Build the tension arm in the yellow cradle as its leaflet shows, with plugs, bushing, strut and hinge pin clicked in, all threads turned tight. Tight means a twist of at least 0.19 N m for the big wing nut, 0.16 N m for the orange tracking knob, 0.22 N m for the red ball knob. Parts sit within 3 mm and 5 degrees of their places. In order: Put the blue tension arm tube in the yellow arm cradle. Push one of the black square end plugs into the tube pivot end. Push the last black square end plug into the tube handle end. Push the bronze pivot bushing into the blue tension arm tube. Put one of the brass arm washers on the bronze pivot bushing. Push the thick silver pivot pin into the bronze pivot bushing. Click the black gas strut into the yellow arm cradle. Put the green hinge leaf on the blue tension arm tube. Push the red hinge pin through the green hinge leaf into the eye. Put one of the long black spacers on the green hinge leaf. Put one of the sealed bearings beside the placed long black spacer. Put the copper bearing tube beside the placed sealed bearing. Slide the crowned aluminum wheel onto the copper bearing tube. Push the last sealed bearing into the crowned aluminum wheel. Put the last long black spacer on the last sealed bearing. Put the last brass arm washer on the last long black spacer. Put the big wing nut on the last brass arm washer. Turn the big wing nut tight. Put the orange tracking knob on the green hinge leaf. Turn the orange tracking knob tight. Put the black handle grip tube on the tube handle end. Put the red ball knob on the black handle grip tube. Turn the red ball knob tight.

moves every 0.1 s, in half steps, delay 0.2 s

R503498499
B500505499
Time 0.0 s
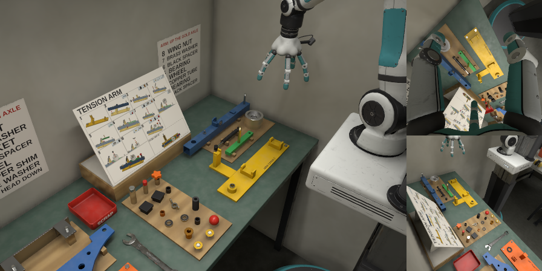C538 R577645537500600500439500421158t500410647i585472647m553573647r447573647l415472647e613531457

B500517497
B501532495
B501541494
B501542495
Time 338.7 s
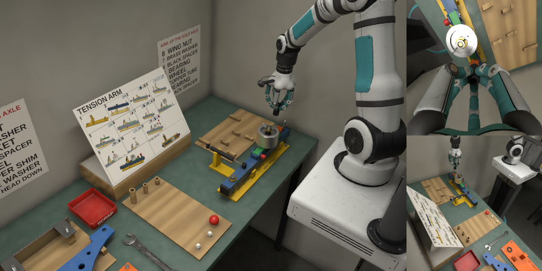C538 R578678534499600500545501589017t500483646i516495646m509513646r490513646l484495647e599549460

R541522541
R530514528
R520508515
R508502506
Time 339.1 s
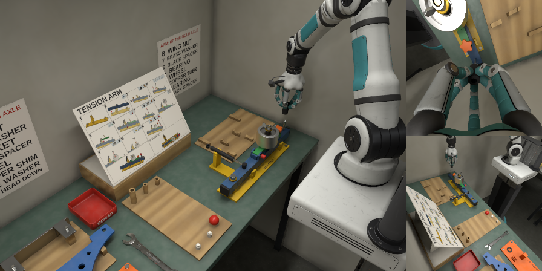C538 R590684547499600500545500589017t500483646i516495646m510513646r491513646l484495647e602555470

hold
hold
hold
hold
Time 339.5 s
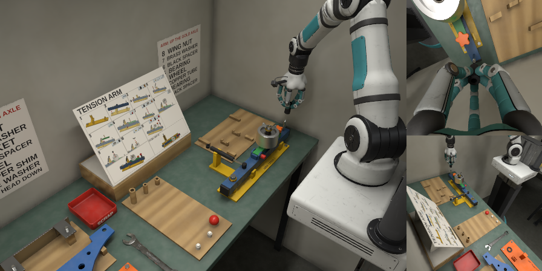C538 R593686549500600500545500589017t500483646i516495646m510513646r491513646l484496647e603557472

hold
hold
Rr513482487l523507485
hold
R500498496
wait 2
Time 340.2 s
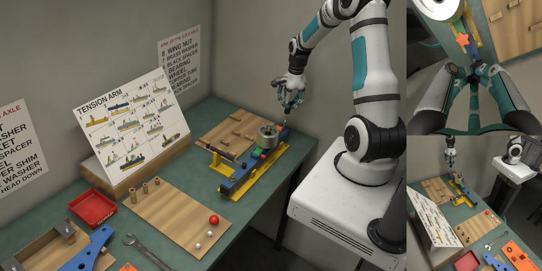C538 R593686549500600500545500589017t500483646i516495646m510513646r490513646l484495647e603557472

hold
R502510496498500499500
R499524497
R499530497499500497500
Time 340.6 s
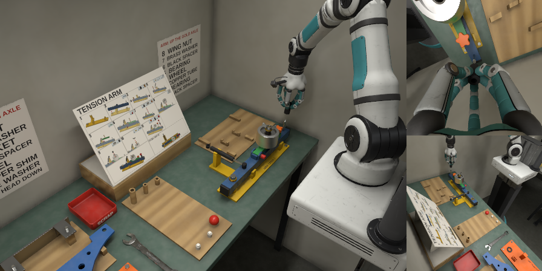C538 R592686549500600500546500589017t500483646i516495646m510513646r490513646l484495647e603557472

R499528497
R499522497
R501514498
R502510496
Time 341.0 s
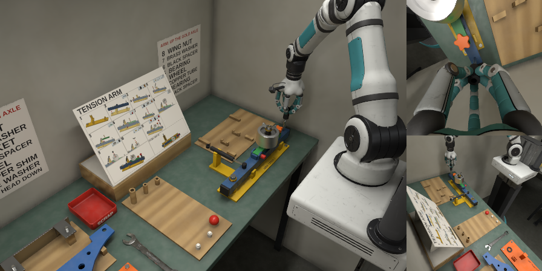C538 R592693549501600499546500589017t500483646i516495646m510513646r490513646l484495647e602560476

R502508496
R501506498
hold
hold
